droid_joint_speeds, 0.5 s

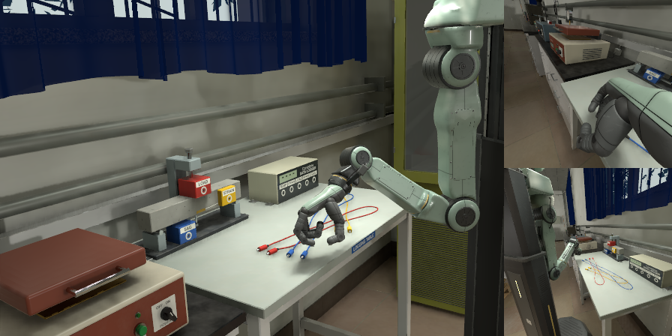R joints 3 -10 137 20 -86 20, 480 95 916, 6 47 -88, 99 -12 0, 16, tips 22 32 129, 23 81 131, 8 53 90, -13 49 79. Torso joints 624. Base. Camera 822 1206 1387, -15 -96 -22, -98 17 -6

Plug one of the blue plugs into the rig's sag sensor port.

[0.66, 0.28, -0.38, 0.45, -0.21, -0.65, 0.86, 0.000, 0.000, 0.000, 0.000, 0.000, 0.000, 0.000, 0.000, 0.000, 0.000, 0.000, 0.000, 0.000, 0.000, 0.000, 0.000]
